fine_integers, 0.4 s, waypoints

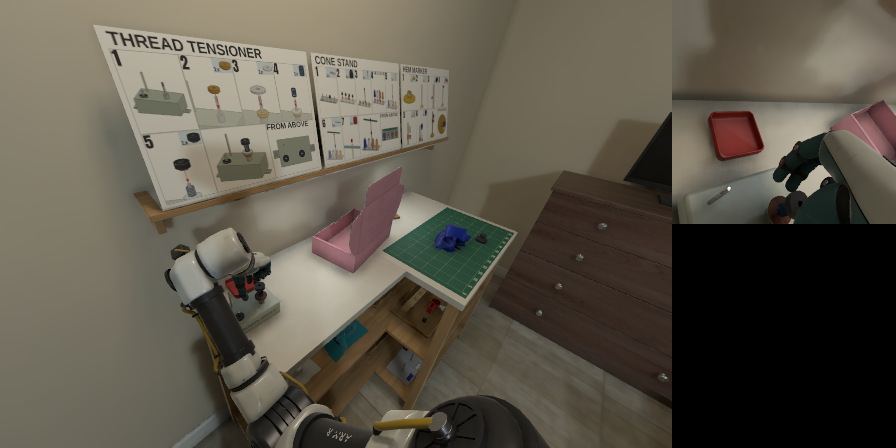R 551 -293 111, 0 0 -100, 64 -77 0, 40, tips 15 18 124, 24 74 126, 6 73 125, -10 40 66, -22 39 60. Base. Head -48 28. Camera 98 -70 601, 54 -66 -52, -74 -66 7
55143,-29272,11117,-29540,-10603,46,4036,1523,1841,12440,2416,7424,12554,619,7329,12487,-995,3996,6570,-2161,3884,5992,0,0,0,-8444,4870

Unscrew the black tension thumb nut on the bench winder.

54005,-31577,10902,-29545,-10584,17,4087,1527,1843,12441,2416,7472,12566,625,7375,12489,-1041,4055,6563,-2139,3884,6007,-14,-12,-7,-8416,4865
